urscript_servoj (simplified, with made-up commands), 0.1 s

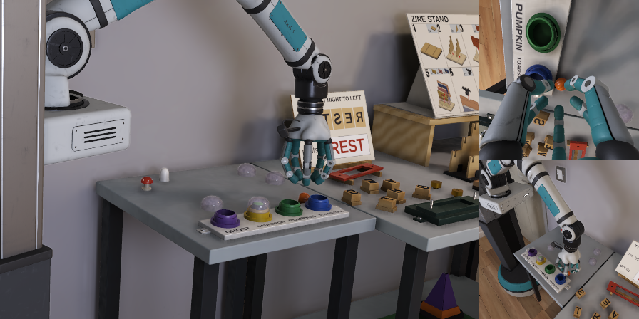R joints 13 55 77 -6 49 -42, 679 -163 917, -3 -8 -100, 84 54 -6, 40, tips 0 -28 147, 26 -8 147, 17 22 147, -17 23 147, -26 -9 147. Torso joints 766. Base. Camera -825 -1129 1427, 76 59 -26, 63 -77 8
servoj([0.2260, 0.9513, 1.3394, -0.1066, 0.8588, -0.7322])
rq_move(191)
set_thumb([0.000, -0.028, 0.147])
set_index([0.026, -0.008, 0.147])
set_middle([0.017, 0.022, 0.147])
set_ring([-0.017, 0.023, 0.147])
set_little([-0.026, -0.009, 0.147])
set_torso([0.766])
set_base([0.000, 0.000, 0.0000])

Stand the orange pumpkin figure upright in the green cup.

servoj([0.1700, 0.9926, 1.3221, -0.2866, 0.8634, -0.5547])
rq_move(201)
set_thumb([0.000, -0.026, 0.147])
set_index([0.022, -0.007, 0.146])
set_middle([0.015, 0.019, 0.146])
set_ring([-0.015, 0.020, 0.146])
set_little([-0.023, -0.008, 0.146])
set_base([0.000, 0.000, -0.0001])
